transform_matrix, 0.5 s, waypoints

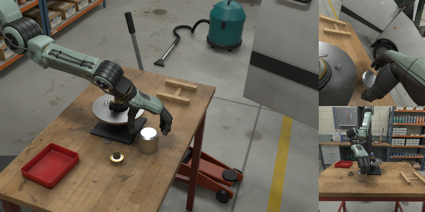R 727 -307 89, 1 -2 -100, 99 17 1, 86, tips 20 3 149, 27 109 150, 5 109 150, -16 109 146. Base. Camera 681 -1312 898, 7 81 -58, 100 -6 4
matrix: -0.171 0.985 0.010 0.727 0.985 0.171 -0.024 -0.307 -0.025 0.005 -1.000 0.089; gripper: 0.086; thumb: 0.020 0.003 0.149; index: 0.027 0.109 0.150; middle: 0.005 0.109 0.150; ring: -0.016 0.109 0.146
base: 0.000 0.000 0.000

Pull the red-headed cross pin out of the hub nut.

matrix: -0.172 0.985 0.005 0.715 0.985 0.173 -0.022 -0.292 -0.022 0.002 -1.000 0.106; ring: -0.016 0.108 0.146
